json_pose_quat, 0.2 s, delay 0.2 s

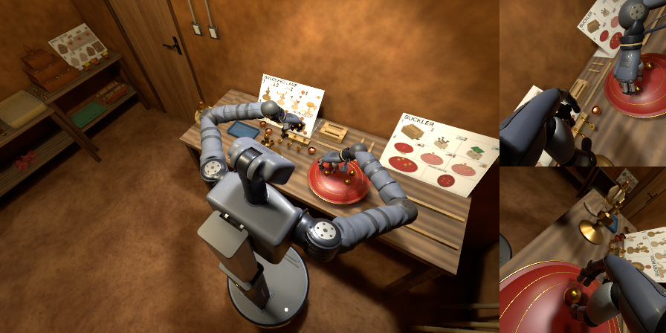R 526 -62 120, -1 0 -100, -5 100 0, 39, tips 15 20 124, 24 74 126, 6 73 125, -10 40 66, -22 39 60. L 490 130 312, 0 0 -100, -89 45 0, 29, tips 16 -17 107, 17 -77 108, 6 -44 74, -10 -40 66, -21 -39 60. Base. Camera -213 -275 1165, 41 44 -80, 60 -79 -12
{"right": {"position": [0.526, -0.062, 0.120], "rotation": [0.005, 0.027, -1.000, 0.001], "gripper": 0.039, "thumb": [0.015, 0.020, 0.124], "index": [0.024, 0.074, 0.126], "middle": [0.006, 0.073, 0.125], "ring": [-0.010, 0.040, 0.066], "little": [-0.022, 0.039, 0.060]}, "left": {"position": [0.490, 0.130, 0.312], "rotation": [0.000, 0.526, -0.850, 0.001], "gripper": 0.029, "thumb": [0.016, -0.017, 0.107], "index": [0.017, -0.077, 0.108], "middle": [0.006, -0.044, 0.074], "ring": [-0.010, -0.040, 0.066], "little": [-0.021, -0.039, 0.060]}, "base": [0.000, 0.000, 0.000]}

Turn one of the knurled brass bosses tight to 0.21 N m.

{"right": {"position": [0.527, -0.063, 0.098], "rotation": [-0.001, 0.027, -1.000, -0.001], "little": [-0.021, 0.039, 0.060]}, "left": {"thumb": [0.016, -0.016, 0.107]}}
